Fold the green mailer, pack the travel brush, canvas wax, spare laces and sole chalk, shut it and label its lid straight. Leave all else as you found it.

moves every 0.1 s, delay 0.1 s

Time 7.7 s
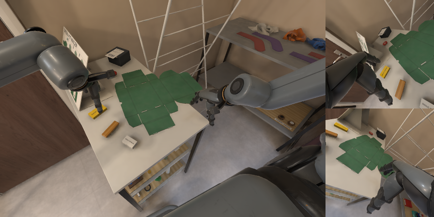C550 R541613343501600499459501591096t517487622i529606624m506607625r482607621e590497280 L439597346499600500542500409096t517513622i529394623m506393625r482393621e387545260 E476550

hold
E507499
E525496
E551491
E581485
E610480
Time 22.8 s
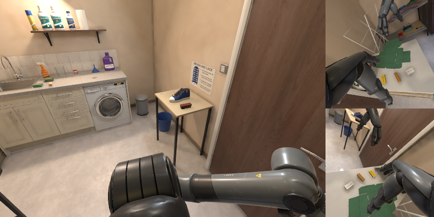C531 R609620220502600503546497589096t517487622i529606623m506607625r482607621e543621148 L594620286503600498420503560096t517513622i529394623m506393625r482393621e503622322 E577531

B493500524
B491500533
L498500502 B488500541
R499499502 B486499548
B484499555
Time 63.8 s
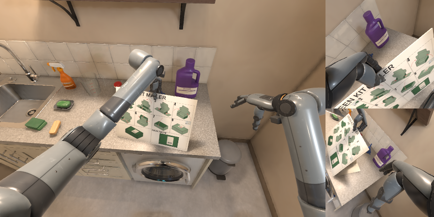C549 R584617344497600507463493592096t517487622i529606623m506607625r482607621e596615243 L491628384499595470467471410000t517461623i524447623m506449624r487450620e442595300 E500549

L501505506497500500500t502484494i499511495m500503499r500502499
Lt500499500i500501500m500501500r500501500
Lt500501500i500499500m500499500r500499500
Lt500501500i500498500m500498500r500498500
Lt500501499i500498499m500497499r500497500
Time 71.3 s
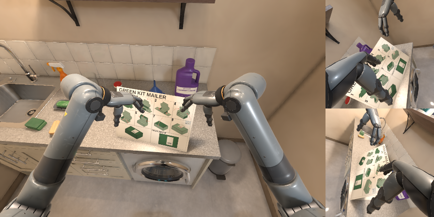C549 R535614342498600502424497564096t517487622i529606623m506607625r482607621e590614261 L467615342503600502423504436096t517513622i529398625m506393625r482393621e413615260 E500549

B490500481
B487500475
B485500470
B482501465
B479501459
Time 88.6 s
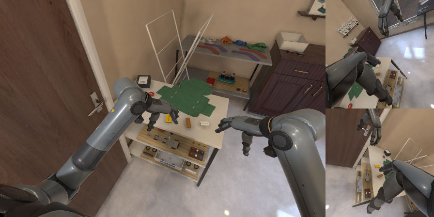C545 R565617327498600503446497584096t517487622i529606623m506607625r482607621e594617232 L500618347503600501408504461096t517513622i529398625m506393625r482393621e425618283 E517545

R500519500e501520500 L500520500e500520500
R500520500e500520500 L500520500e500520500
R500520500e500520500 L500520499e500521500
R500520500e500520500 L499520499e500520500
R500519499e500520500 L500520500e500520500
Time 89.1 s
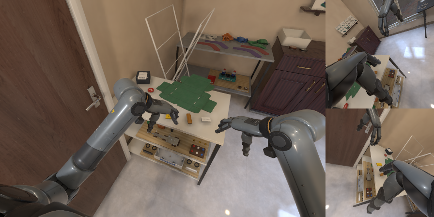C545 R565617327498600503446497584096t517487622i529606623m506607625r482607621e594617232 L500618347503600501408504461096t517513622i529398625m506393625r482393621e425618283 E517545

R500519499e500520500 L500519500e500520501
R500520500e500520500 L500520500e500520500
R500521500e500520500 L500520500e500520500
R500519500e500520500 L500519500e500520500
R500519500e500520501 L500519500e500520501
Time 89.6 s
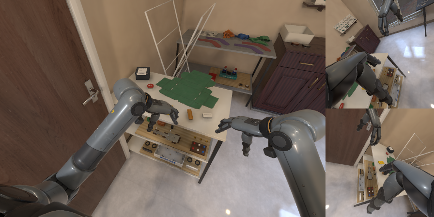C545 R565617327498600503446497584096t517487622i529606623m506607625r482607621e594617232 L500618347503600501408504461096t517513622i529398625m506393625r482393621e425618283 E517545

R500520500e500520500 L500520500e500521500
R499520500e500520500 L500520500e500520500
R500520500e500520500 L500520500e500520500
R500519500e500520501 L500519500e500520500
R500519500e500520500 L500519500e500520500
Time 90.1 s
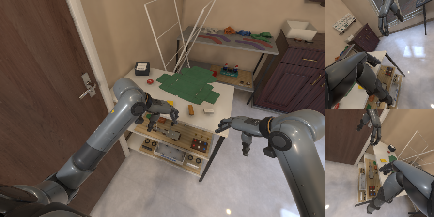C545 R565617327498600503446497584096t517487622i529606623m506607625r482607621e594617232 L500618347503600501408504461096t517513622i529398625m506393625r482393621e425618283 E517545

R500520500e500520500 L500520500e500520500
R500520500e500520500 L500520500e500520500
R500520500e500520500 L500520499e500520500
R500520500e500520500 L500520499e500520500
R500520499e500520500 L500521500e500520500
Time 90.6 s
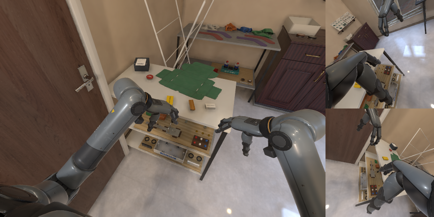C545 R565617327498600503446497584096t517487622i529606623m506607625r482607621e594617232 L501618347503600501408504461096t517513622i529398625m506393625r482393621e425618283 E517545

R500519499e500520500 L500520500e500520500
R500519500e500520500 L500519500e500520500
R500518500e501519501 L499517500e500519501
R500515500e501519503 L500514500e501519503
R500510500e501515503 L500510500e501515503
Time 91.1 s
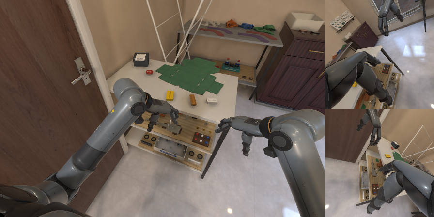C545 R565617327498600503446497584096t517487622i529606623m506607625r482607621e594617233 L500617347503600501408504461096t517513622i529398625m506393625r482393621e425618284 E517545

R500506500e500509502 L500506500e501509501
Le500503500
hold
hold
hold
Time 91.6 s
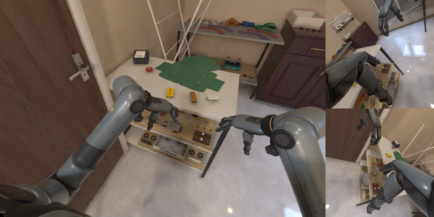C545 R565615327498600503446497584096t517487622i529606623m506607625r482607621e594616233 L500616347503600501408504461096t517513622i529398625m506393625r482393621e425616284 E517545

L500501500
hold
B502500502
B510500509
B524500523
R500502504 B539501537
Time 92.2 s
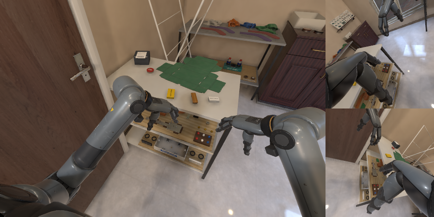C544 R565615327498600504446496584096t517487622i529606623m506607625r482607621e594616235 L500615347503600502408504461096t517513622i529398625m506393625r482393621e425617286 E517545

R499503506 B550502548
L499503505 B556503552
B557503552
B555503549
B548502542
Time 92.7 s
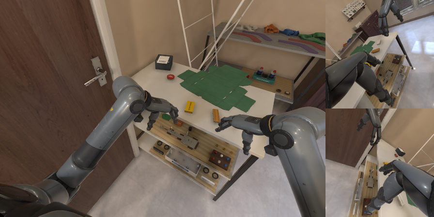C545 R565615327498600503446497584096t517487622i529606623m506607625r482607621e594616233 L500616347503600501408503461096t517513622i529398625m506393625r482393621e425616284 E517545

B537501532
R500499498 B523501520
L500498496 B510500506
R500497495 L500497495 B510500488
B520500471
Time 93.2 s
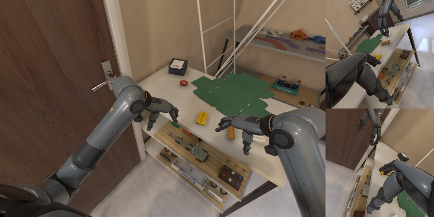C545 R565615327499600503446497584096t517487622i529606623m506607625r482607621e595616234 L501615347504600501408504461096t517513622i529398625m506393625r482393621e426617285 E517545

R503502502 L503502502 B533499455
L504504506 B543498442
R503503503 B550497434
L502500500 B554497431
B553497432
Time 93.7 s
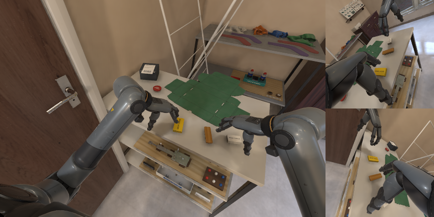C545 R566615326498600503446497584096t517487622i529606623m506607625r482607621e594616233 L501616347503600501408504461096t517513622i529398625m506393625r482393621e425616284 E517545

B549497437
B541498447
B530499462
B518499478
R498498497 L497498496 B509500493
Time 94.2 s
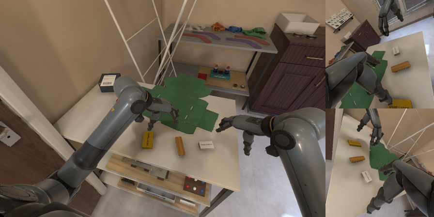C545 R565616326498600503446497584096t517487622i529606623m506607625r482607621e593615232 L501616346503600501408503461096t517513622i529398625m506393625r482393621e425616283 E517545

R497498498 B514500501
B528500502
B541500500
B545500500
B537500500
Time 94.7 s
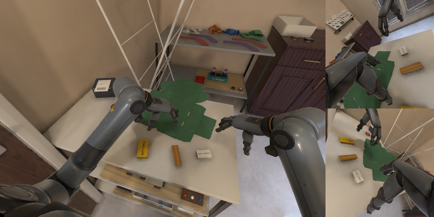C545 R565616326498600503446497584096t517487622i529606623m506607625r482607621e594615232 L500616346503600501408503461096t517513622i529398625m506393625r482393621e425616283 E517545

B523500500
hold
hold
hold
hold
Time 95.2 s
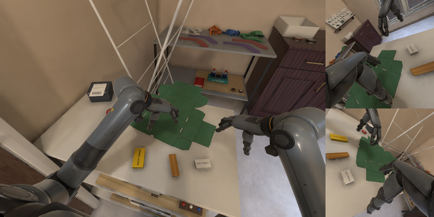C545 R565615327498600503446496584096t517487622i529606623m506607625r482607621e594616234 L501616347503600502408504461096t517513622i529398625m506393625r482393621e425617285 E517545

hold
L500500501
hold
hold
hold
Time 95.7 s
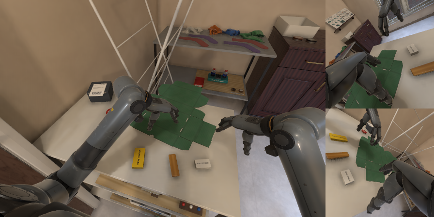C545 R565615327498600503446497584096t517487622i529606623m506607625r482607621e594616233 L501616347503600501408504461096t517513622i529398625m506393625r482393621e425616285 E517545

hold
hold
hold
hold
hold
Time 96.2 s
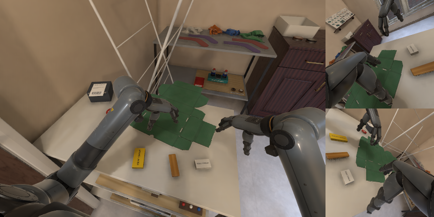C545 R565615327498600503446497584096t517487622i529606623m506607625r482607621e594616233 L500616347503600501408504461096t517513622i529398625m506393625r482393621e425616284 E517545

hold
hold
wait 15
R487500516500501500500 L487500516500502500500
R474501532500503500500 L473500531500505500500
R468501539500504500500 L466501539500506499500
